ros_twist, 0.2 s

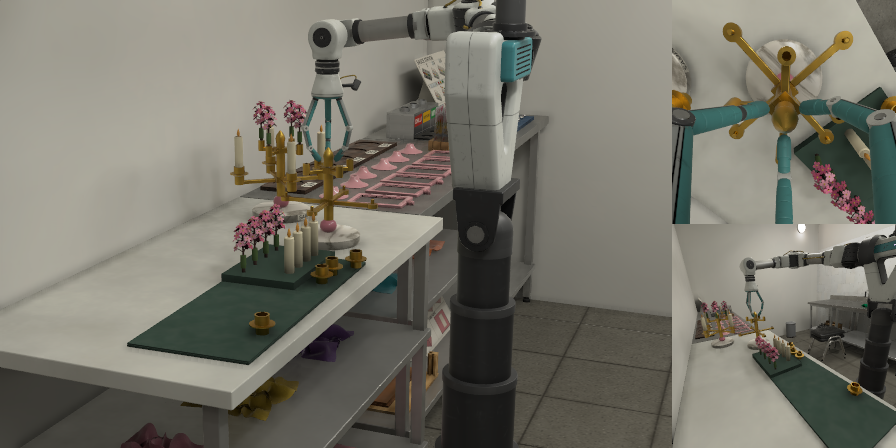R 537 -507 220, 0 0 -100, -37 93 0, 36, tips 0 -24 199, 21 12 200, -21 12 200. Base. Camera -466 1800 728, 38 -89 -26, -92 -39 0

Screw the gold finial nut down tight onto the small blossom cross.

twist: {linear: {x: -0.005, y: -0.001, z: 0.002}, angular: {x: 0.01, y: 0.00, z: 2.08}}
gripper: {position: 0.036}
thumb: {thumb_x: 0.000, thumb_y: 0.000, thumb_z: 0.000}
index: {index_x: 0.000, index_y: 0.000, index_z: 0.000}
middle: {middle_x: 0.000, middle_y: 0.000, middle_z: 0.000}
cmd_vel: {linear: {x: 0.000, y: 0.000}, angular: {z: 0.00}}
